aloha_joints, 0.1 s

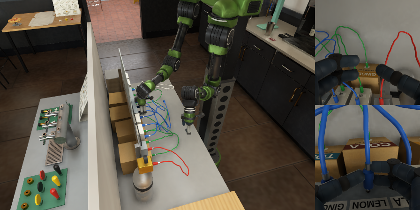R joints -42 29 64 -32 -111 -58, 514 99 236, 6 8 -100, -7 99 7, 7, tips 0 -12 127, 12 12 129, -12 13 130. L joints 38 -11 135 -18 -99 -146, 310 418 350, 0 -18 -98, 20 96 -18, 23, tips 0 20 130, 12 -19 130, -12 -19 131. Torso joints 816. Base. Camera 657 1143 1229, -18 -73 -66, -97 26 -2
[0.665, -0.187, 2.354, -0.309, -1.730, -2.542, 0.18, 0.000, 0.020, 0.130, 0.012, -0.019, 0.130, -0.012, -0.019, 0.131, -0.731, 0.500, 1.115, -0.554, -1.932, -1.006, 0.06, 0.000, -0.012, 0.127, 0.012, 0.012, 0.129, -0.012, 0.013, 0.130, 0.816, 0.000, 0.000, 0.000]

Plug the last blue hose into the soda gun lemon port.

[0.664, -0.186, 2.353, -0.309, -1.730, -2.542, 0.18, 0.000, 0.021, 0.130, 0.012, -0.020, 0.130, -0.012, -0.019, 0.130, -0.718, 0.526, 1.073, -0.555, -1.913, -1.008, 0.00, 0.000, 0.004, 0.115, 0.012, -0.001, 0.122, -0.012, -0.002, 0.122, 0.816, 0.000, 0.000, 0.000]
